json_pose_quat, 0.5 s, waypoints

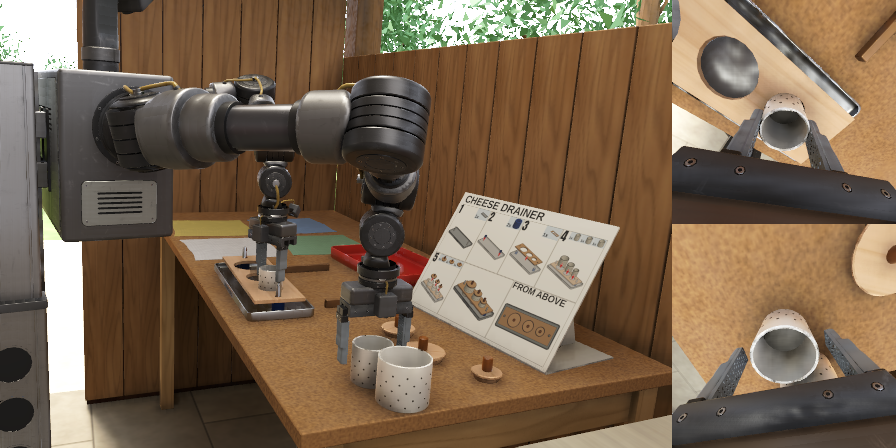R 403 -406 52, 0 0 -100, 99 -17 0, 97. L 405 7 77, 0 0 -100, 28 -96 0, 52. Base. Camera -161 -1194 458, 51 84 -19, 86 -51 6
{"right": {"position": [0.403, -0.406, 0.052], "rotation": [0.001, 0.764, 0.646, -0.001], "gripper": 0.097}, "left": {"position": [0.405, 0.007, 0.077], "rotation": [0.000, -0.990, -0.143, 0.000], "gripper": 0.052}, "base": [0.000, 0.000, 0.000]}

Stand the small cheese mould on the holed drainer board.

{"right": {"rotation": [0.001, 0.764, 0.645, 0.000]}, "left": {"position": [0.406, 0.008, 0.059], "rotation": [-0.002, -0.990, -0.142, 0.000], "gripper": 0.047}}
